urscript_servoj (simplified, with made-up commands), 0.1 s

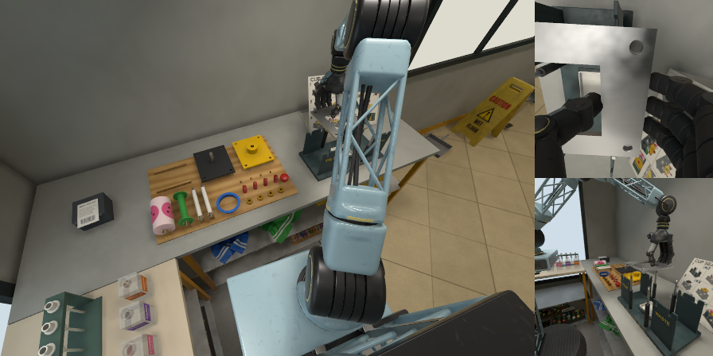R joints 28 42 -1 79 0 62 -33, 738 -374 256, -5 0 -100, 100 9 -5, 46, tips 0 -36 175, 30 34 178, 0 34 178, -30 34 178. Torso joints 545. Base. Head -19 53. Camera 10 179 888, 57 -20 -80, -33 -94 0
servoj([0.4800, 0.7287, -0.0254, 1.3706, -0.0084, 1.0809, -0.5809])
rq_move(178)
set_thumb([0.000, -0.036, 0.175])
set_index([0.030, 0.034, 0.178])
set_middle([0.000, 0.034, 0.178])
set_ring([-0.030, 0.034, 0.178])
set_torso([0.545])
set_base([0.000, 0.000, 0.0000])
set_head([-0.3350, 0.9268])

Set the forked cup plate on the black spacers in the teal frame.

servoj([0.5325, 0.7605, -0.0320, 1.2957, -0.0128, 1.1241, -0.6347])
rq_move(203)
set_thumb([0.000, -0.012, 0.168])
set_index([0.030, 0.021, 0.175])
set_middle([0.000, 0.021, 0.175])
set_ring([-0.030, 0.021, 0.175])
